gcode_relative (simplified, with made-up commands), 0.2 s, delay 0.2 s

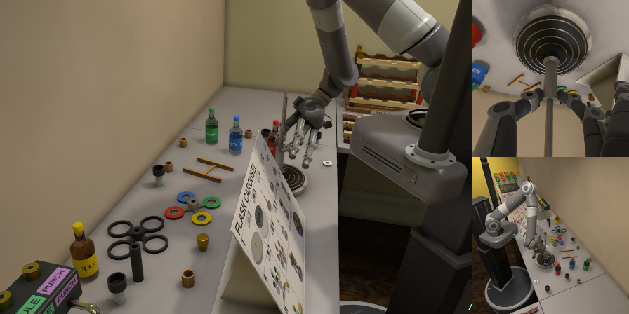R 429 177 145, 8 61 -79, -99 13 0, 20, tips 0 -23 175, 30 117 163, 0 20 177, -30 119 162. Base. Camera -481 758 660, 80 -37 -47, -40 -91 3

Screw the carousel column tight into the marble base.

G91 G1 X-0.8 Y-0.1 Z0.0 A0.0 B-0.1 C-5.6 S5.7
M100 (index) 0.0 -4.7 3.0
M100 (ring) 0.0 -4.9 2.6
